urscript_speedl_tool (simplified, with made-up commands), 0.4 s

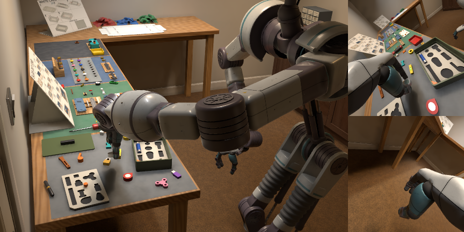R 305 1161 1683, 0 100 1, -71 -1 70, 60, tips 21 18 153, 30 98 155, 6 98 154. L -200 751 1184, -1 100 -1, 25 -1 -97, 9, tips 22 -38 153, 23 -79 155, 9 -56 79. Base. Camera 1676, 1 45 89, 100 -2 0

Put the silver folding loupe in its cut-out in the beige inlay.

right: speedl(in_tool([0.000, 0.000, 0.000, 0.00, 0.00, 0.00]), a=5)
right: rq_move(126)
right: set_thumb([0.000, 0.000, 0.000])
right: set_index([0.000, 0.000, 0.000])
right: set_middle([0.000, 0.000, 0.000])
left: speedl(in_tool([-0.045, 0.130, 0.001, -0.01, 0.00, 1.17]), a=5)
left: rq_move(255)
left: set_thumb([0.000, 0.000, 0.000])
left: set_index([0.000, 0.000, 0.000])
left: set_middle([0.000, 0.000, 0.000])
set_base([0.000, 0.000, 0.000])
